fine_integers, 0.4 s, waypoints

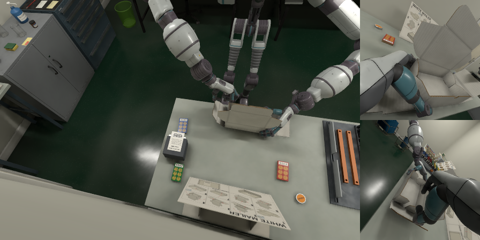R 665 -103 149, 23 10 -97, 2 99 11, 26, tips 24 26 133, 25 91 135, 8 55 93. L 683 126 29, 3 -90 -44, -100 -3 0, 119, tips 22 20 147, 30 -140 146, 6 -141 147. Base. Camera 1284 -102 1094, -43 -21 -88, -24 96 -12
66476,-10317,14854,475,29041,1496,2613,2402,2605,13334,2459,9056,13542,817,5459,9252,68265,12610,2905,15666,-15110,9757,11900,2196,2022,14674,3018,-14001,14567,625,-14139,14703,0,0,0

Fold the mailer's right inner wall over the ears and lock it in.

66472,-10311,14805,475,29047,1493,2635,2397,2580,13334,2524,8996,13549,815,5467,9249,68262,12609,2904,15667,-15125,9767,11900,2078,2023,14675,3016,-13922,14664,618,-14139,14708,-17,1,-2
